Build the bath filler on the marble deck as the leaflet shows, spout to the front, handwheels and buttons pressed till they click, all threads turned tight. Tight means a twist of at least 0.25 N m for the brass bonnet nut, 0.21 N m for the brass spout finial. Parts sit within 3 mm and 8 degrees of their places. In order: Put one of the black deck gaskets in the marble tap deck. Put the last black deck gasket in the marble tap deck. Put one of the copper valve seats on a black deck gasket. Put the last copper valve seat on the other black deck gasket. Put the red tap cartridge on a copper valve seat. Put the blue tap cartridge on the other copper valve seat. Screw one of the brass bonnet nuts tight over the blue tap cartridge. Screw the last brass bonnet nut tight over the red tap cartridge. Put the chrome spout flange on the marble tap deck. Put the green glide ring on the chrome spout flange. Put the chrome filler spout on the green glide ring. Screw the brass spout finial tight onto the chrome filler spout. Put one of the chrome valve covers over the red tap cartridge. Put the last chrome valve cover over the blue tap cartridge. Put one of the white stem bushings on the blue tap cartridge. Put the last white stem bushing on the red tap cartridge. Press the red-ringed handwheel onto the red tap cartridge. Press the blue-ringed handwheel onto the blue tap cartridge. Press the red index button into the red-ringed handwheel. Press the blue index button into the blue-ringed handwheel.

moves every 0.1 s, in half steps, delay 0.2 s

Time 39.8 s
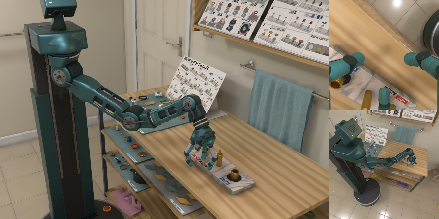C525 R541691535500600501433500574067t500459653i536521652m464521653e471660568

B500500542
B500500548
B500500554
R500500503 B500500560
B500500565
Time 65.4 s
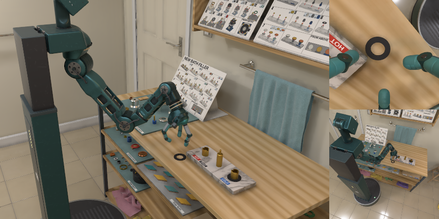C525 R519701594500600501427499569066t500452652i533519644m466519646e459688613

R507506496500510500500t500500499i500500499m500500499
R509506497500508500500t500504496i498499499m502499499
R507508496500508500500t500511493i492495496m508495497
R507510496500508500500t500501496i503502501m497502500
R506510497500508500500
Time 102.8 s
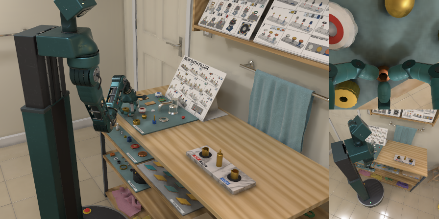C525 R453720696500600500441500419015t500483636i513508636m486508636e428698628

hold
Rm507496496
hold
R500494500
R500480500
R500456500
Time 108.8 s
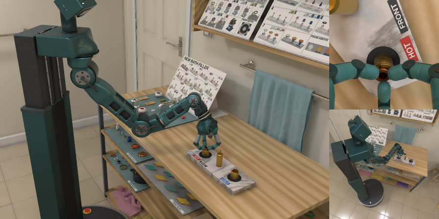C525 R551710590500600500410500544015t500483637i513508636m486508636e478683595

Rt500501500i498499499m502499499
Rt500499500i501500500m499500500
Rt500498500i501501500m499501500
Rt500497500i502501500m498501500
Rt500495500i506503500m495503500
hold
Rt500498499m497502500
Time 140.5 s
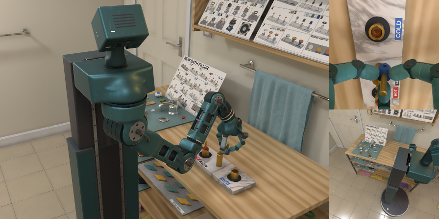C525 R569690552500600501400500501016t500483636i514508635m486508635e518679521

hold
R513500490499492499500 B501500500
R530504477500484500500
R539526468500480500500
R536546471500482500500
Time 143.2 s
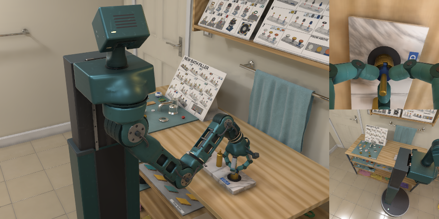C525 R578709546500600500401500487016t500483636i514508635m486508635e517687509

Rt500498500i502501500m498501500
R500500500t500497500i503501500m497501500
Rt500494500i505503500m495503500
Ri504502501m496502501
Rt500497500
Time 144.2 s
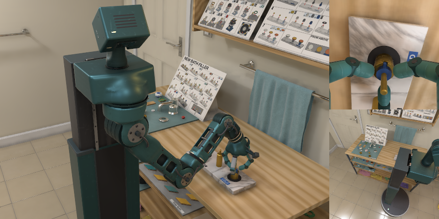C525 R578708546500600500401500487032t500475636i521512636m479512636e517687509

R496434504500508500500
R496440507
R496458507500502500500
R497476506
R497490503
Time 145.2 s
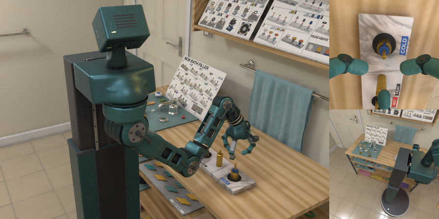C525 R576691547500600500400500492048t500468636i528516636m472516636e522679515

R499500501 B476500500
B463500499
B453500499
B444500499
B437500499
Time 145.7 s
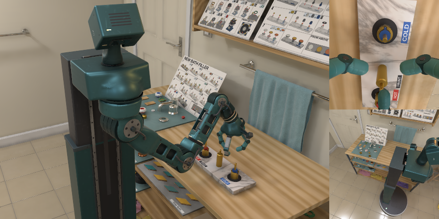C525 R571691556500600501400500492048t500468636i528516636m472516636e518679523

B433500499
B432500499
B434500499
B439500499
B445500499
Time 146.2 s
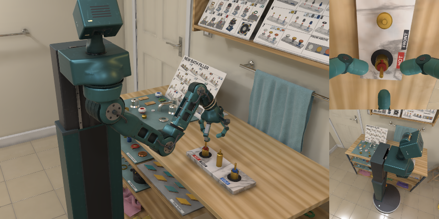C525 R553691585500600500400500493048t500468636i528516636m472516636e501679550

B454500499
B465500499
B478500499
B491500500
B498500506
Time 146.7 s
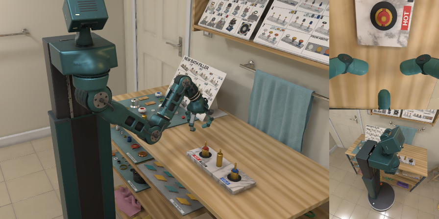C525 R541691605501600500400501493048t500468636i528516636m472516636e487679572

B501500517
B501500530
B500500541
R498500504 B500500551
R497500503 B500500561
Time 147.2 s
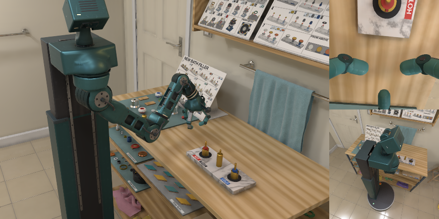C525 R537691612500600500401500487048t500468636i528516636m472516636e485679576

B500500569
B500500575
B500500579
R499500501 B500500582
B500500583
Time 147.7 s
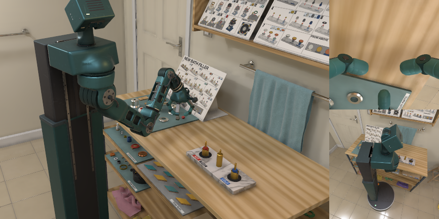C525 R520691636500600500406500465048t500468636i528516636m472516636e478679589

B500500581
B500500578
B500500574
B500500567
B500500559
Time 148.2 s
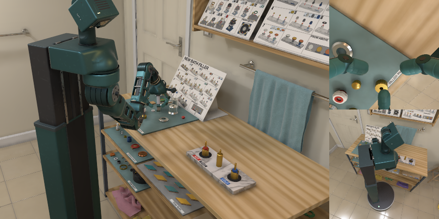C525 R491691659500600500421500439048t500468636i528516636m472516636e465679602

B500500550
R501500499 B500500539
B500500527
R503500500 B500500514
R504500499
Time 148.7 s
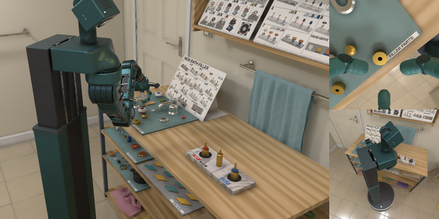C525 R471691669500600500433500426048t500468636i528516636m472516636e454679608

hold
hold
hold
hold
R494514506500504500500
R488530511500508500500
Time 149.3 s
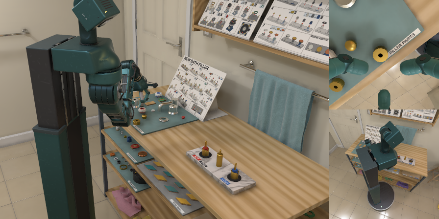C525 R469691669500600500434500425048t500468636i528516636m472516636e453680608

R481550515499512501500
R480558516500514500500
R486550511
R493534504
R500516500
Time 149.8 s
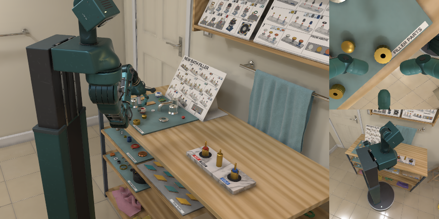C525 R466700672500600500429500430048t500468636i528516636m472516636e451681607

hold
R500500500
hold
hold
hold
R500512500
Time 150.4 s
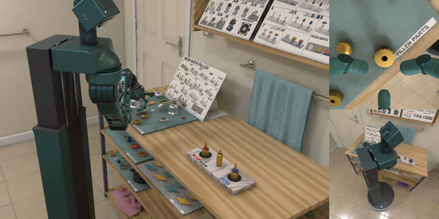C525 R465705673500600500428500431048t500468636i528516636m472516636e450683605

R500528500
R501548499
R501560499
R501558499
R500542500
R500528500
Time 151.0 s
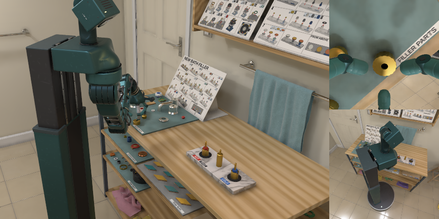C525 R465713672500600500428500431048t500468636i528516636m472516636e450686602

R500518500
R500510500
hold
hold
Rt500502500i497499500m503499500
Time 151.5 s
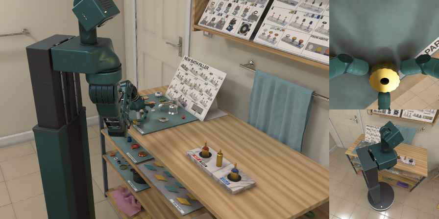C525 R465721673500600500428500431048t500468636i528516636m472516636e450688599

Rt500508500i493496500m507496500
Rt500501500i498499499m502499499
Rt500506497i492495496m508495496
Rt500504500i500500501m500500501
Ri501501501m499501501
Rt500502499i496498499m504498499
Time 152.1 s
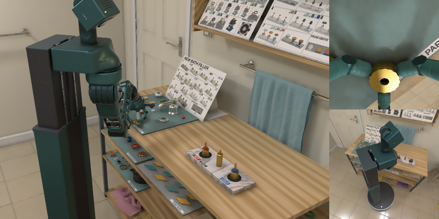C525 R465721673500600500428500431039t500472636i524514635m476514635e450688599

Rt500505496i488493493m512493493
Rt500509493i482490488m518490488
hold
Rt500509495
Rm516491490
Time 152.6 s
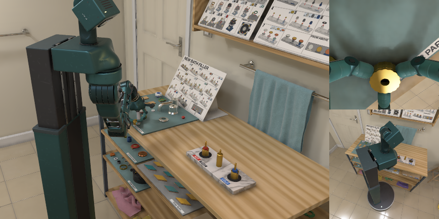C525 R465721673500600500428500431034t500476635i523513635m478513635e450688599

hold
Ri484491489
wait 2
R500488500
R499474499
R500452500
R500436500i483492489m516492489
R500422500i483492489m516492489
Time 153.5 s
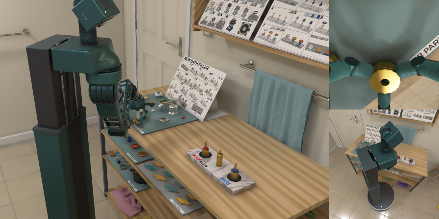C525 R465718673500600500428500431034t500476635i523513635m478513635e450688600

R501418499i483492489m517492489
R500420500t500508496i483492489m517492490
R500430500i483492489m517492490
R500450500i483492489m517492489
R500470500i483492489m517492489
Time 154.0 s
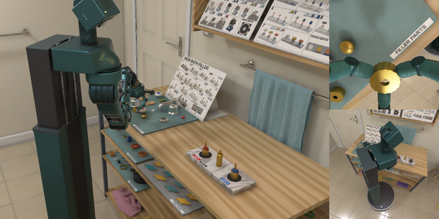C525 R466700672500600501428500431034t500476635i523513635m478513635e450681607

R500488500i483492489m517493489
R500494500i483492489m517493489
Ri483492489m517493489
Ri483492489m517493489
Ri483492489m517493489
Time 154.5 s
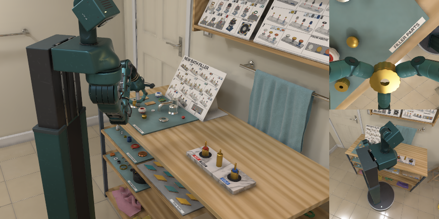C525 R466692672500600500428500431034t500476635i523513635m478513635e450678610

Ri483492489m517493489 B500500495
Ri483493489m517493489 B500500484
Ri482493489m517493489 B500500471
R501500499i482493489m517493489 B500500459
Ri482493489m517493489 B500500448
R501500499500502500500i482493489m517493489 B500500439
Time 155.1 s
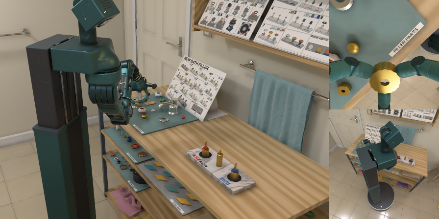C525 R470692671500600500425500434034t500476635i523513635m478513635e453678609

R501498499i482493488m517493489 B500500432
R501498499i482493488m517493489 B500500426
Ri482493488m518493489 B500500421
Ri482493489m518494489 B500500418
Ri482493489m518494489 B500500418
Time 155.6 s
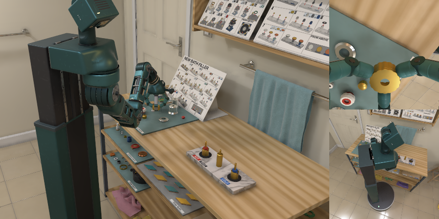C525 R496692659500600500412500452034t500476635i523513635m478513635e465678602

Ri482493489m518494489 B500500419
Rt500508497i482493489m518494489 B500500421
Ri482493489m518494489 B500500427
Ri482493489m518494489 B500500433
Ri482493488m518494489 B500500442
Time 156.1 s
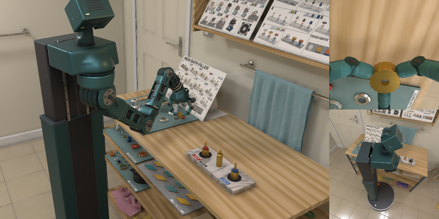C525 R524692634500600500402500480034t500476635i523513635m478513635e478678590

Ri482493488m518494489 B500500450
Ri482493488m518494488 B500500462
R499500501i482493488m518494488 B500500473
Ri482493488m518494488 B500500486
R497500503t500507496i482493488m518494488
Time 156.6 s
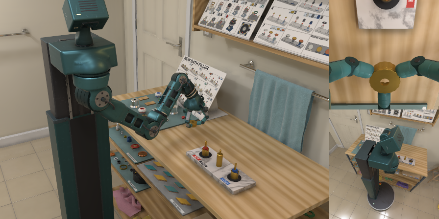C525 R539692613500600500400500500034t500476636i523513635m478513635e485678579

Ri481493488m518494488
Ri481493488m518494488
Ri481493488m518494489
R501498499i481493488m518494489
Ri481493488m518494489
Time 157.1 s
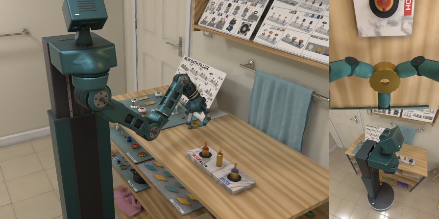C525 R540692611500600500400500502034t500476635i523513635m478513635e485678577

Ri481493488m518494489
Rt500507497i481493488m518494489
Ri481493488m519494489
Ri481493488m519494489
R500500497i481493488m519494489
R509500483i481493487m519494488
R519500465500502500500i481493488m519494488
R535498439500506500500i481493488m519494488
R549500418500506500500i481493488m519494488
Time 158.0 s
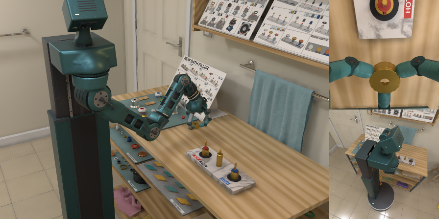C525 R541692609500600500400500502034t500476636i523513635m478513635e486678577

R558500404500508500500i481493487m519494488
R560500398500508500500i481493487m519494488
R559500397500508500500i481493487m519494488
R559500397500506500500i481494487m519494488
R558500398500506500500t500506497i481494487m519494488
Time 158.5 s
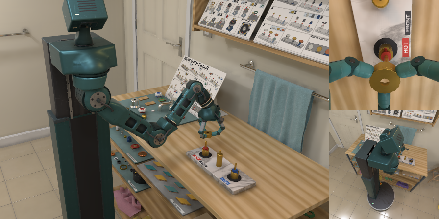C525 R554692587500600500400500509034t500476636i523513635m478513635e493679566

R559498400500506500500i481494487m519494488
R559498400499506499500i481494487m519494488
R559500400499506499500i480494487m519494488
R555504404i481494488m519494488
R549506415i481494488m519494488
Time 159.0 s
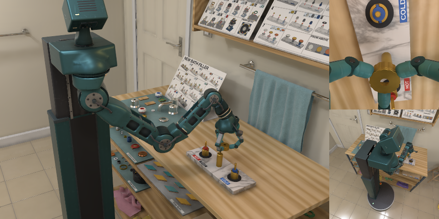C525 R570693560500600500401500514034t500476636i522513635m478513635e501676552

R530514447501502499500i481494488m519494488
R513520479i480494487m519494488
R502516496i480494487m519494488
R499506501499500499500i480494488m519494488
Ri481494488m519494488
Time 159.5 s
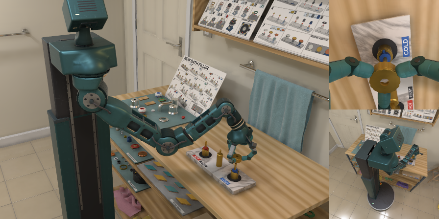C525 R578696546499600501401499516034t500476636i522513635m478513635e506673542

Ri481494488m519494488
R500500500i480494487m520495487
R499508499i480494487m520495487
R499518499i480494488m520495488
R499522499i481494488m519495488
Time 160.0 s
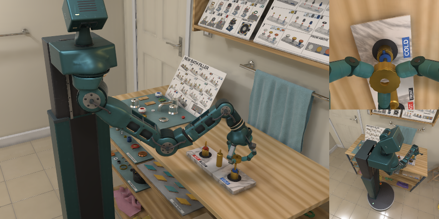C525 R578697546500600500401500516034t500476636i522513635m478513635e505674542

R500526500500498500500i481494488m520495488
R500534500500494500500i480494488m520495488
R500542500500492500500i480494487m520495487
R499538499i480494488m520495488
R499528499t500505498i480494488m520495488
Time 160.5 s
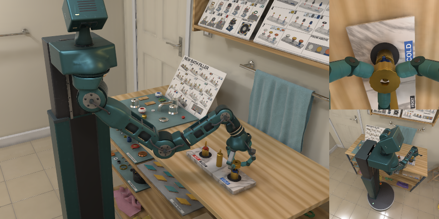C525 R578704546500600500401500513034t500476636i522513635m478513635e503677542

R500518500i480494488m520495488
R499514501500498500500i480494488m520495488
R500508500i480494487m520495487
Ri480494487m520495488
Ri480494487m520495488
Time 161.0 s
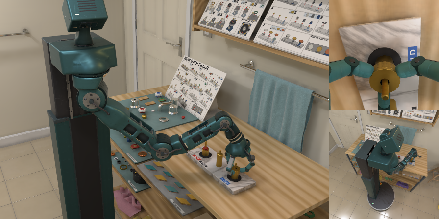C525 R578710546500600500401500511034t500475636i522513635m478513635e501679541

Ri480494487m520495488
R500500500500508500500t500508496i477492484m522493485
R500500500500546500500t500511495i474491481m525491482
R500502500500588500500t500511494i474490480m526491481
R500502500500612500500i474490480m526491481
R500500500500616500500i474490480m526491481
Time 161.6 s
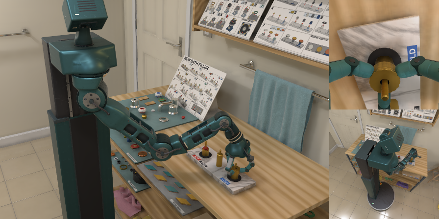C525 R578710545500600500403500523034t500475636i522513635m478513635e501679542

R501500501499616501500i474490480m526491481
R501500501499614501500i474490480m526491480
R501500501500606500500i474490480m526491481
R501500501500594500500i474490480m526491481
R501500501501574501500t500507497i483493490m517493490
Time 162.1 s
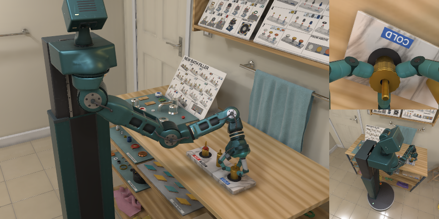C525 R578710545500600500468500595034t500475636i522513635m478513635e509667549

R501500501501542501500t500501500i496499499m504499499
R503500503501502501500t500499500i500500501m499500500
R501500504500456500500t500498500i501501500m499501500
R500502503500422500500t500498500m498501500
R499502501501402501500i500500499
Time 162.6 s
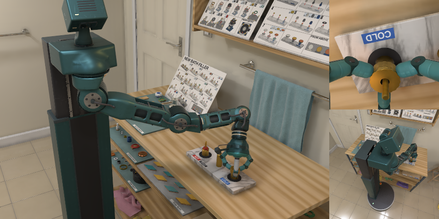C525 R578710545500600500518500598036t500475636i523513636m477513636e516653550

R500500500501390501500m499500500
R499500499500384500500t500500499
R499500499500382497500i500500499
R500500500501384499500
R499500499500384500500t500501501i501501501m500500501
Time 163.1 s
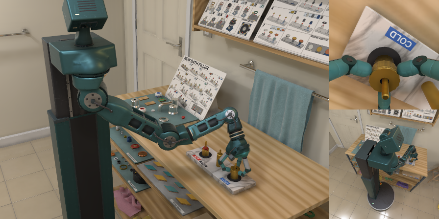C525 R578710546499600500437499578039t500472636i525514636m476514635e505672547

R501500499500418500500i500500501
Rt500508497i490494496m510494495
R499502499500524500500t500515492i481489488m519489487
R497502500500578500500t500517489i477487483m523487482
R499500501500608500500t500516490i479488484m522488484
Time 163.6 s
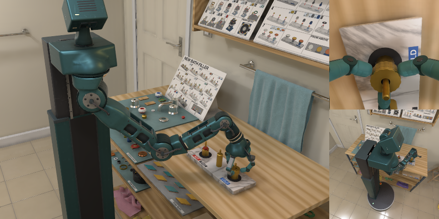C525 R578710546500600500401500511037t500474636i524514636m477513636e501679541

R499500501500618500500t500515491i479488485
R499500501500620500500m521488485
R499500501500618500500t500514492i480489487m520488486
R500500503499612501500t500513492i481489487m519489486
R500500503499600501500i482490488m518489487
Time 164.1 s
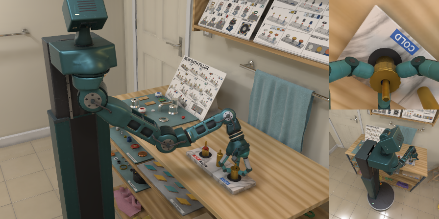C525 R578711545500600501444499583034t500476635i523513635m478513635e506672547

R500500503499586501500t500509495i487492492m514492492
R500500503500552500500t500503499i496497498m504497498
R500500503500512500500t500499500i500500501m500500501
R501500504500464500500t500498500i501501500m499501500
R500500503500430500500t500498500i501501500m498501500
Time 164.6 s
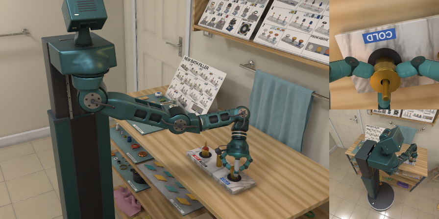C525 R578711545500600500518500598034t500476635i523513635m478513635e516653550

R499500501499408501500
R499500501500394500500
R499500501500386500500t500501499
R499502499500384500500
R499500499499382499500
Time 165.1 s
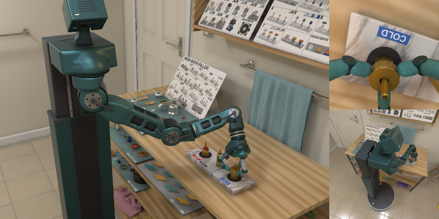C525 R578710546500600501459499591040t500472636i525514636m476514636e508668549

R500500497500384500500
R500500497501410499500t500499501i501500501m504498501
R500500497501454499500t500506498i492495496m508495496
R499500499500512500500t500513494i483490489m517490489
R499500499500568500500t500518490i477487483m522487482
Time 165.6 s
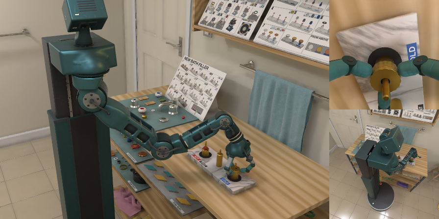C525 R578710546500600500401500517039t500473635i525515636m476514636e501679542

R500500500500604500500t500513493i483490489m517490488
R499498501500616500500t500511494i484491490m516491489
R499498501500618500500t500513493i482490489m518490488
R499500501499618501500t500514492i481489487m519489486
R499498501499612501500
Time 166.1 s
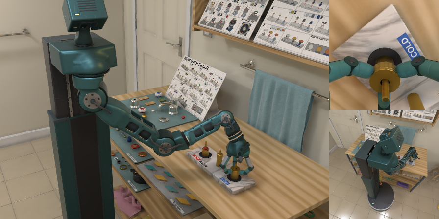C525 R578711546500600501425500566034t500475635i523513635m478512635e503675546

R500498503499602501500
R500498503500590500500t500513492i482490488m517490487
R500498503500558500500t500513493i483490489m517490488
Rt500512493
R500498503501504501500m516491489
